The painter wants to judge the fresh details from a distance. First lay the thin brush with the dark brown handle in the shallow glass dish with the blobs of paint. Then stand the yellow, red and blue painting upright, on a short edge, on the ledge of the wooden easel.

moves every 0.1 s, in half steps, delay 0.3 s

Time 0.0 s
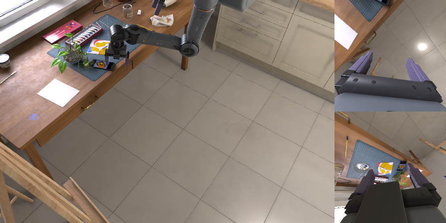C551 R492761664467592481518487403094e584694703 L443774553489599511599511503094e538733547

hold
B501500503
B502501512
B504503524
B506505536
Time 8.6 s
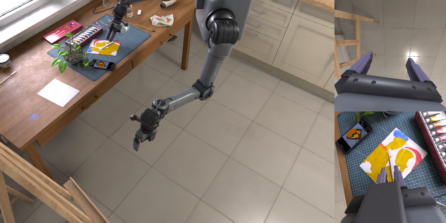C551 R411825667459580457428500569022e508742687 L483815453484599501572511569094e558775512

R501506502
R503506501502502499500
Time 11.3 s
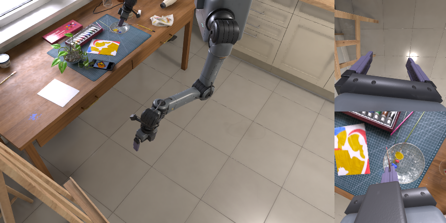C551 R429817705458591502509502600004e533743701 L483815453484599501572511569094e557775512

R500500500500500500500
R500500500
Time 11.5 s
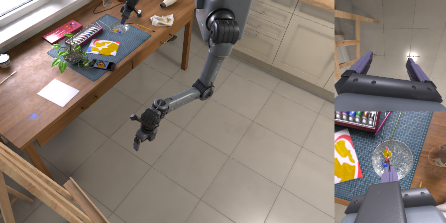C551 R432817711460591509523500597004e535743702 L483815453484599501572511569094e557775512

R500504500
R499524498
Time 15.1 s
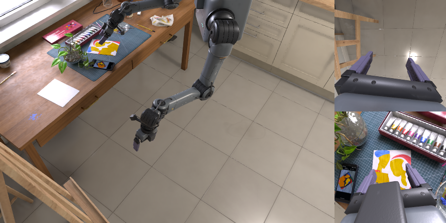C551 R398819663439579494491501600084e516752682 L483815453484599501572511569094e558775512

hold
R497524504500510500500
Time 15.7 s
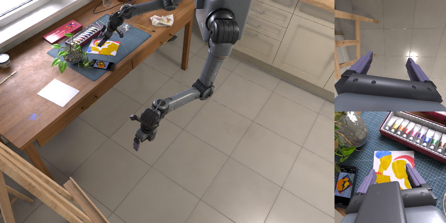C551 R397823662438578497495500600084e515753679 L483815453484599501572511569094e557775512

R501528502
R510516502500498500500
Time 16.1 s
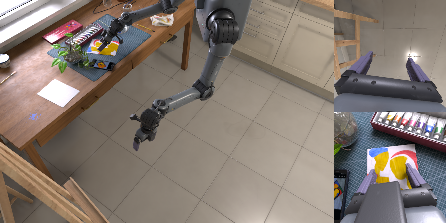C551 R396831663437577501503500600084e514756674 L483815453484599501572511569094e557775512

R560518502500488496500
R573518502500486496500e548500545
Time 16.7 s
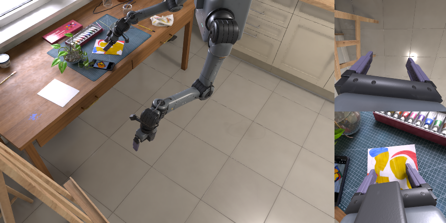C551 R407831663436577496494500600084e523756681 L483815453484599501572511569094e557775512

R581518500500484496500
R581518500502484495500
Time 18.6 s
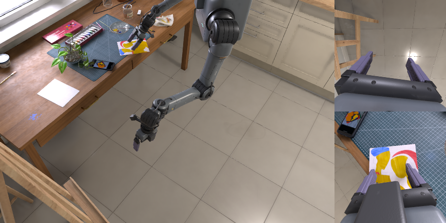C551 R450828664441577477464501593084e555742706 L483815453484599501572511569094e557775512

R582490475452556521500
R575496483449554524500
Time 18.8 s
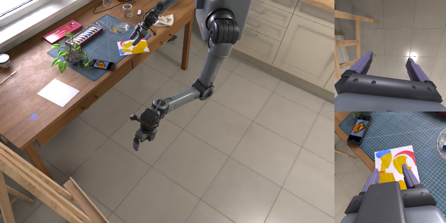C551 R454819663436573478475507597058e561738710 L483815453484599501572511569094e557775512

R567504490446550526500
R562512493444546527500
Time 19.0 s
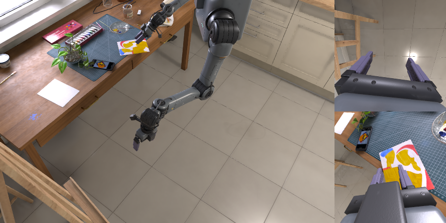C551 R462816659427566480493521597040e574738707 L483815453484599501572511569094e557775512

R556520495442542528500
R550528501441538529500
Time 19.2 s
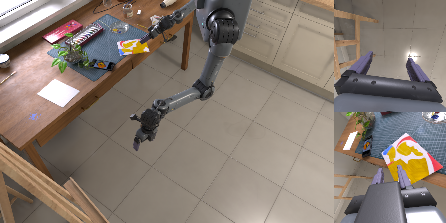C551 R471816657419556485510539591040e588742699 L483815453484599501572511569094e557775512

R542536507439534530500
R535544511438530533500
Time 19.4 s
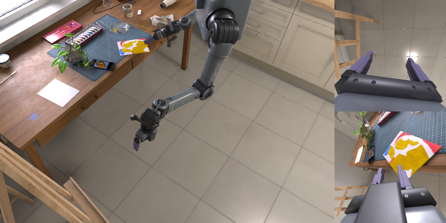C551 R477817656411545489520559578040e598745689 L483815453484599501572511569094e557775512

R530548514439524534500
R525548514442520532500
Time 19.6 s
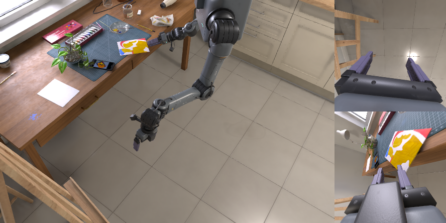C551 R483820656406532494523577560040e604748679 L483815453484599501572511569094e557775512

R518540513454516524500
R514528509468510517500
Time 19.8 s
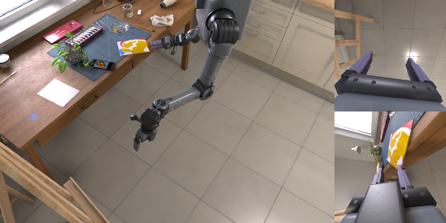C551 R487825658402519499518591537040e606753668 L483815453484599501572511569094e557775512

R507514505484506508500
hold
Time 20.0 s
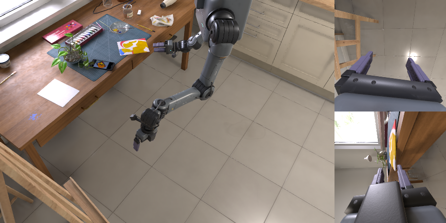C551 R490830659400507504507599515040e604759658 L483815453484599501572511569094e557775512

R499500503500500500500
hold
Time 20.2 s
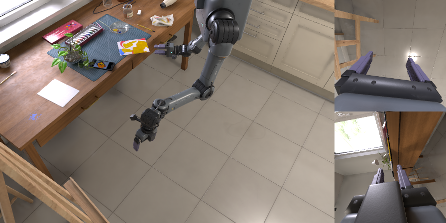C551 R492833660400501507501600502040e601762653 L483815453484599501572511569094e557775512

R496500500
R474500502502502499500
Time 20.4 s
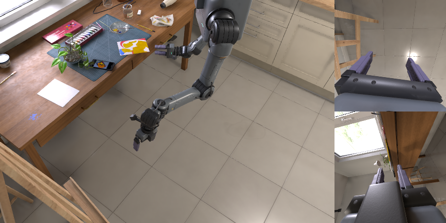C551 R492834660400500508500600499040e601762651 L483815453484599501572511569094e557775512

R451498505
R436498507500502500500
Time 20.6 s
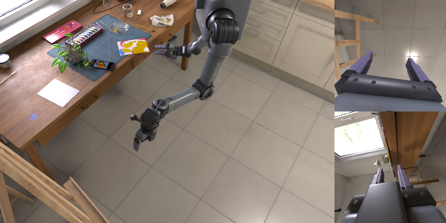C551 R492834660400500508500600499040e601762652 L483815453484599501572511569094e557775512

R434500508500502500500
R442500506e462518509
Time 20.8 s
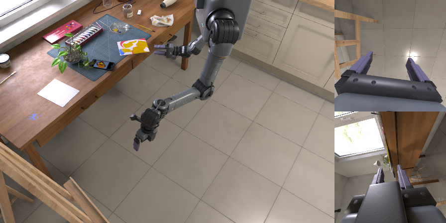C551 R490834661400500509500600500040e599763652 L483815453484599501572511569094e557775512

R454500504
R474500502
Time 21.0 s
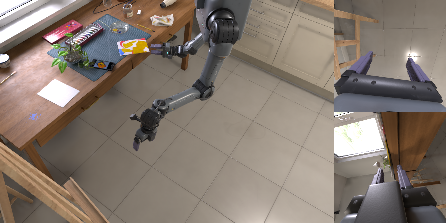C551 R483834662400500509500600500040e595765652 L483815453484599501572511569094e557775512

hold
hold
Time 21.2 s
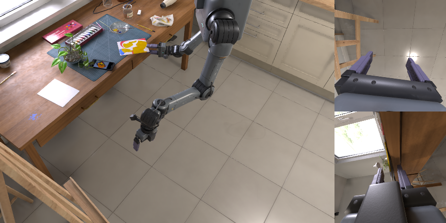C551 R476834662400500510500600500040e591767653 L483815453484599501572511569094e557775512

hold
hold
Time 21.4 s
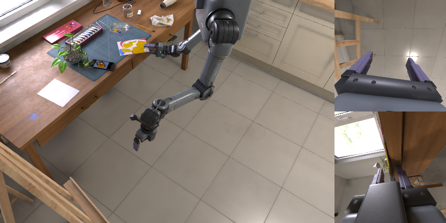C551 R473834663400500510500600500040e589768653 L483815453484599501572511569094e557775512

hold
R500500500500500500460
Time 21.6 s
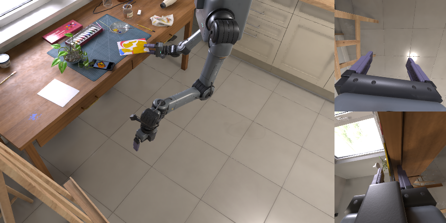C551 R473834662400500510500600500040e589768653 L483815453484599501572511569094e557775512

hold
hold
hold
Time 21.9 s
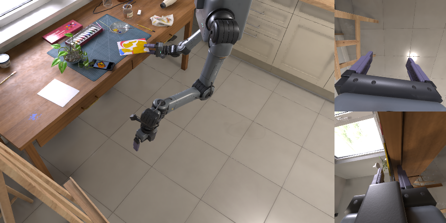C551 R473834663400500510500600500040e589768653 L483815453484599501572511569094e557775512

hold
hold
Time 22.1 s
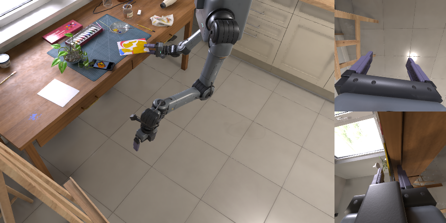C551 R473834662400500510500600500034e589768653 L483815453484599501572511569094e557775512

hold
hold
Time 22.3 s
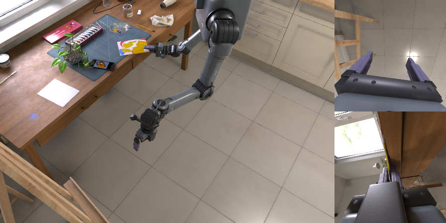C551 R473834663400500510500600500008e589768653 L483815453484599501572511569094e557775512

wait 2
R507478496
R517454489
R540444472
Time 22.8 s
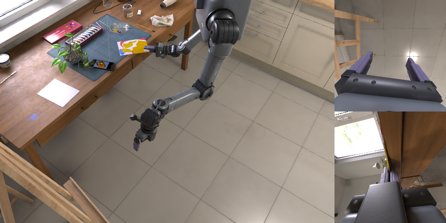C551 R473834663400500510500600500007e589768653 L483815453484599501572511569094e557775512

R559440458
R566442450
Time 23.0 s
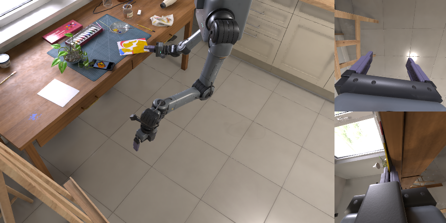C551 R473832662400500510500600500007e591767653 L483815453484599501572511569094e557775512

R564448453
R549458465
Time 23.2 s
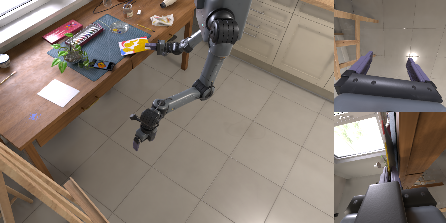C551 R477826660401501510501600500011e597764654 L483815453484599501572511569094e557775512

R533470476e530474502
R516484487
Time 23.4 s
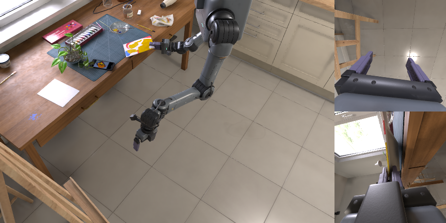C551 R485819654401501510501600500015e606759652 L483815453484599501572511569094e557775512

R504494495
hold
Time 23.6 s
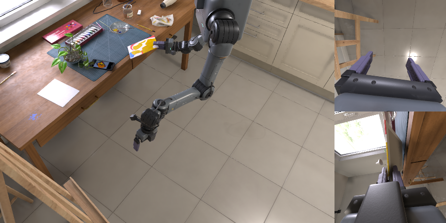C551 R491815650401501510501600500018e612755651 L483815453484599501572511569094e557775512

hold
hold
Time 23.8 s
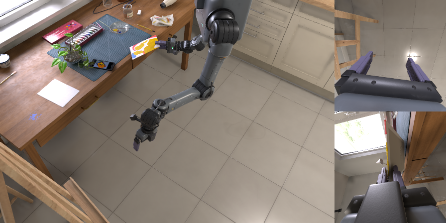C551 R493813648401501510501600500020e613753652 L483815453484599501572511569094e557775512

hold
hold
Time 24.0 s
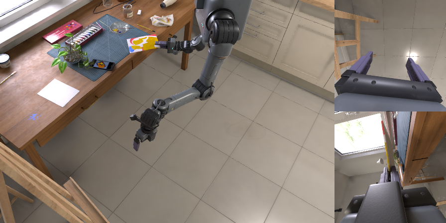C551 R493812648400500510500600500008e613753652 L483815453484599501572511569094e557775512

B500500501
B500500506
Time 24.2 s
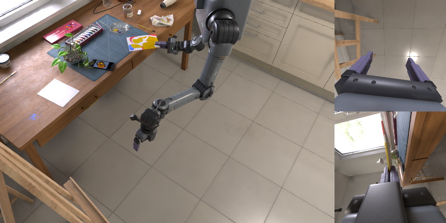C551 R493813648400500510500600500007e613753652 L483815453484599501572511569094e557775512

B501501513
B502502520
B502503527
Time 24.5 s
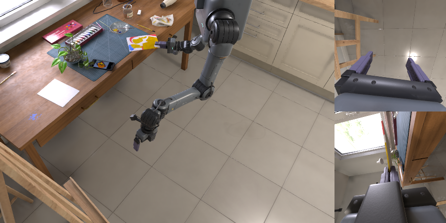C551 R492813648400500510500600500007e613753652 L483815453484599501572511569094e558775512

B503503534
B504504540
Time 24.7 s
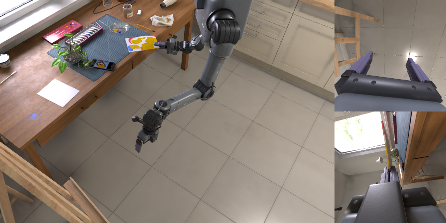C551 R491813646400500507500600500007e612753652 L486815451484599500570511571094e559775512

B506505546
B507506551
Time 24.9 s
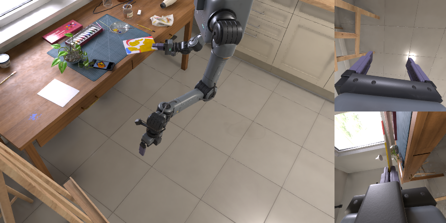C551 R487813641400500503500600500007e608753653 L492815446484599500567511574094e561775511

B509507556
R500500500 B512509561
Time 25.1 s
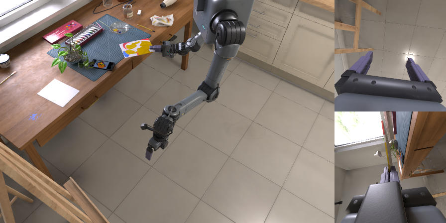C551 R483813634400500496500600500007e603753654 L500815440484599499562511578094e564775509

B514510566
B517510570
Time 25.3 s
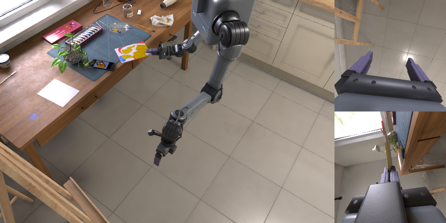C551 R477813625401500488500600500007e596753655 L510815433484599497555511583094e568775507

B520510574
B523511576
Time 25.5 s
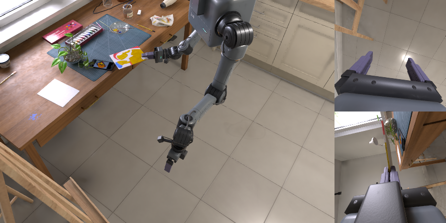C551 R470813613402500478500600500007e586753654 L522815425485599496547511588094e573775505

B526511579
B529510581
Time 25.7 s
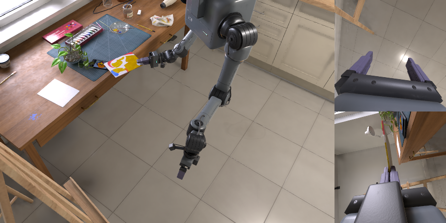C551 R464813598405500468500600500007e575753652 L536815417485599494537511592094e578775502

B532508582
B534507582
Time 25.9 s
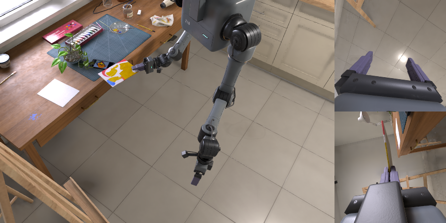C551 R457813581410500457500600500007e562753648 L551815410486599493526511596094e582775499

B536505583
B538502583
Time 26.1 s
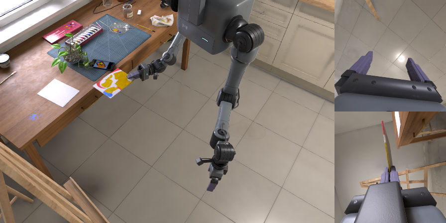C551 R452813561416500446500600500007e548753642 L566815403487599491513511599094e587775497

B540500582
B540498580
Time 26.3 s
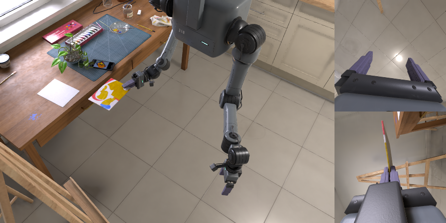C551 R448813542424500435500600500007e533753633 L581815399488599489501511599094e590775494

B539495577
B538493575
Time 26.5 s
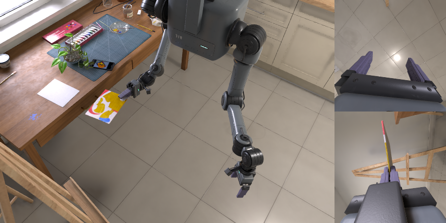C551 R445813521433500426500600500007e518753623 L596815397490599488488511599094e592775492

B537491572
B535489568
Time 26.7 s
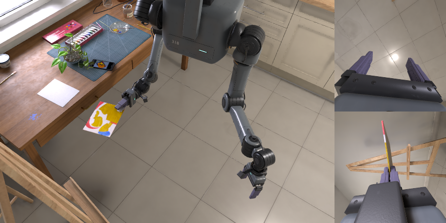C551 R443813501442500418500600500007e503753611 L608815396491599487476511596094e593775491

B532488564
B529487559
